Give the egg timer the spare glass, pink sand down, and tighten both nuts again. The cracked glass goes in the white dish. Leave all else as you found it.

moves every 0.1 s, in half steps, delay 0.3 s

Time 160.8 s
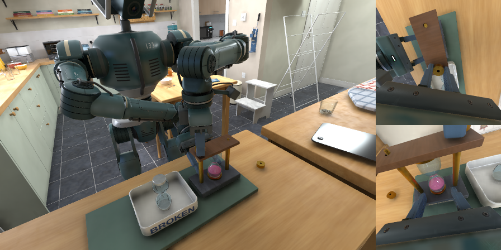C529 R510598355541554427413501451061e428539360 L502573345500600500495500400025e537522411

hold
hold
hold
L502502498500500500500
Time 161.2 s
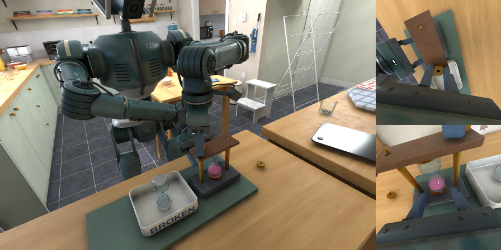C529 R510598355541554427413501451061e428539360 L502573345500600500494500400025e537522411

R498508500504500500500 L502502498500508500500
R498514502506500503500 L502502498500518500500
R498516502 L500502498500516500500
hold
hold
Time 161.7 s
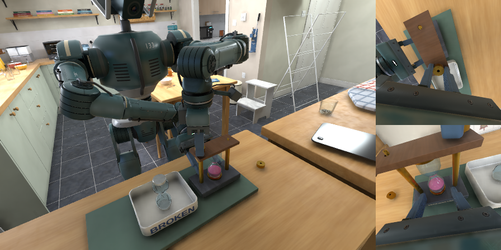C529 R509598355541555427413501451061e427539360 L502573345500600500488500401025e537522411

hold
hold
L502502498500502500521
hold
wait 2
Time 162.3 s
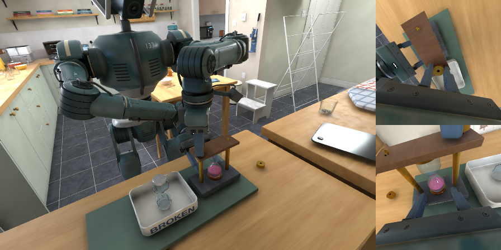C529 R510598355541555427413501451061e427539360 L502573345500600500486500401025e537522411

hold
hold
L500492500
L500474500
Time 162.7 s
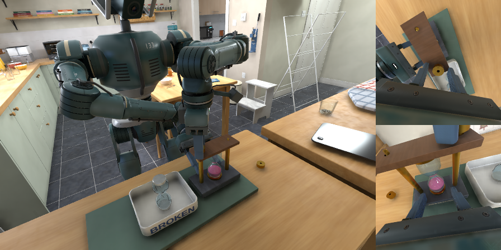C529 R510598355541555427413501451061e427539360 L502573345500600500485500401046e537522411

L512458501494488499500
L532450503480468496500
L561452514470446497500
L590466527466432501500
L609482535469422507500
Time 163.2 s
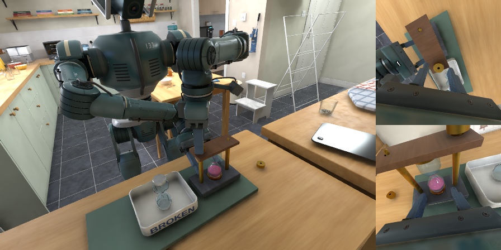C529 R509598355541555427413501451061e427539360 L503566345501600496492496400046e540518414

L617494540475420512500
L613512539482420516500
L607534541488422521500
L597560538496422524500
